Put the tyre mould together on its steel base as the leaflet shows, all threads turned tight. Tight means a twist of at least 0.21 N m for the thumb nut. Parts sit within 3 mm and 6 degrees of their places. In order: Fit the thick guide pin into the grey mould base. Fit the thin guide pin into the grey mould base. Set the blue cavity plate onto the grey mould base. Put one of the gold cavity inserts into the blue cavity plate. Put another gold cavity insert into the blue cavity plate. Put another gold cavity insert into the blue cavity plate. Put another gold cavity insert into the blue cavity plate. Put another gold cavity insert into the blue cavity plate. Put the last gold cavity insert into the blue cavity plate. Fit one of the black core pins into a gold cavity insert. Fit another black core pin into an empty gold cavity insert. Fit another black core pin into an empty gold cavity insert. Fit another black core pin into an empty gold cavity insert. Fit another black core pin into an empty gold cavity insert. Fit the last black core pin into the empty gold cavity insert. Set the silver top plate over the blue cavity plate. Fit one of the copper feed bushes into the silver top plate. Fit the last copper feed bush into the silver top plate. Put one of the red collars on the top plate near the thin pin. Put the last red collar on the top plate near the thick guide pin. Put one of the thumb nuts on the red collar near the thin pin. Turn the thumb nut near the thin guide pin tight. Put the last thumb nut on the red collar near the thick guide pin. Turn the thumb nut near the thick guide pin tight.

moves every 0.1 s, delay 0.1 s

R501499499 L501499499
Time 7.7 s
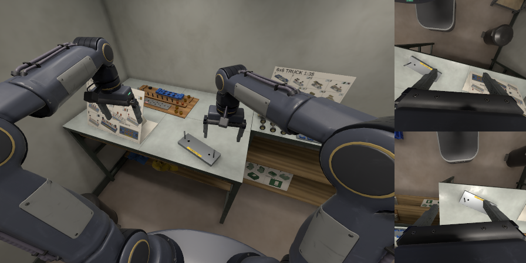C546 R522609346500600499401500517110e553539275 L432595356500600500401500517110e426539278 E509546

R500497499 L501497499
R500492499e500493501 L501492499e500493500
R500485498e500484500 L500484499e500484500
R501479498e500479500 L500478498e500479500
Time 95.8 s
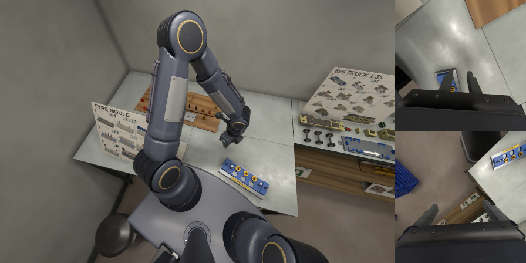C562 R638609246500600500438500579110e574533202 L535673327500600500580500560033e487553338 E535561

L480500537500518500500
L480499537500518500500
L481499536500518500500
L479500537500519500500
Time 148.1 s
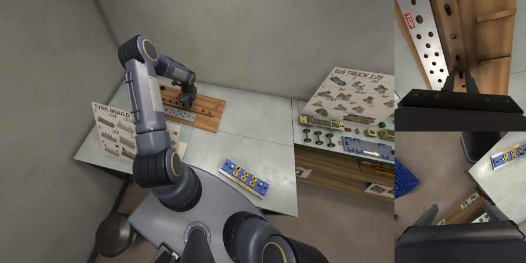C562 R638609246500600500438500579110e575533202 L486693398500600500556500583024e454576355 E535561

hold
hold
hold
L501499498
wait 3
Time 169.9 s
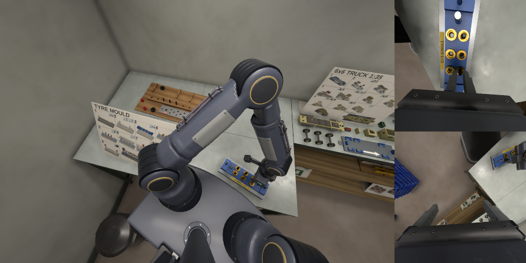C562 R637609246500600500438500579110e574533203 L567686288500600500556500583015e529564315 E535561

hold
hold
L498492500500500500509
L496484503
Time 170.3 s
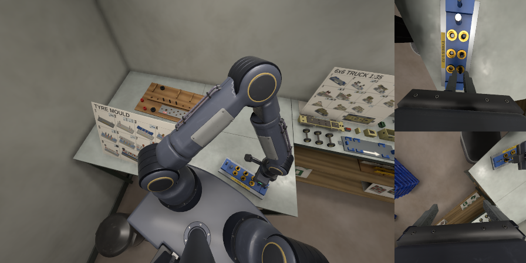C562 R638609246500600500438500579110e574533203 L567684288500600500556500583015e528563315 E535561

L489478511
L481476520
L473481530
L467490536
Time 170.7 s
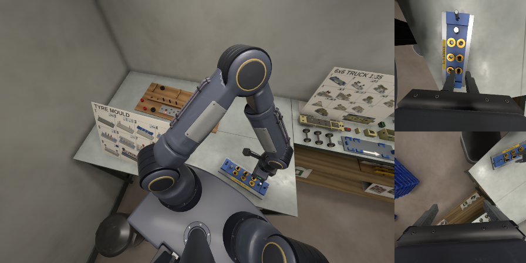C562 R637609246500600500438500579110e574533203 L563676293500600500556500583024e520557319 E535561

L464496539
L464498539
L464499540
L464500539
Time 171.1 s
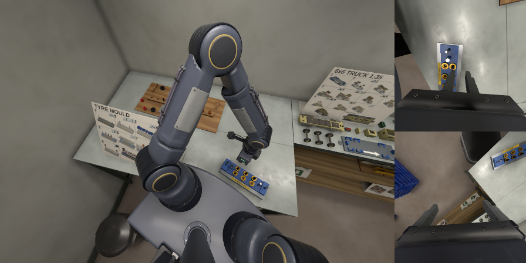C562 R638609246500600500438500579110e574533203 L548673309500600500556500583024e505552327 E535561

L464500539
L464500540
L464499540
L464499540
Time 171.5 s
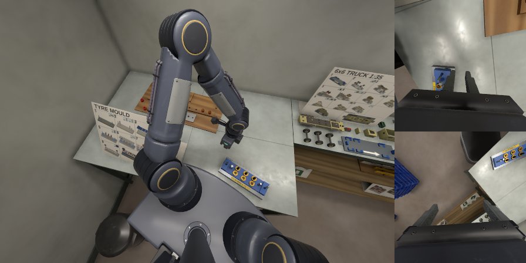C562 R638609246500600500438500579110e574533203 L533673327500600500556500583024e489550334 E535561

L464500539
L464500539
L464499540
L465499539
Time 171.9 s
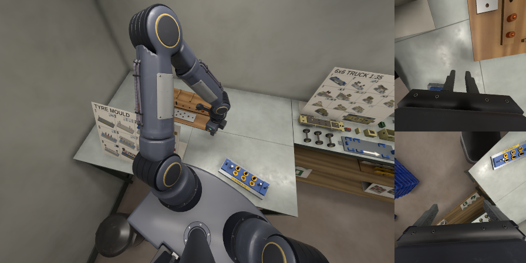C562 R638609246500600500438500579110e574533202 L518673344500600500556500583024e473550338 E535561

L465500539
L464500540
L464499540
L466499538
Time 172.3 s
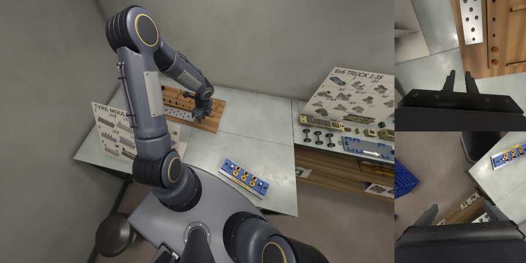C562 R638609246500600500438500579110e575533202 L503673362500600500556500583024e461552339 E535561

L466500538
L465500539e478512506
L464499540
L465500539
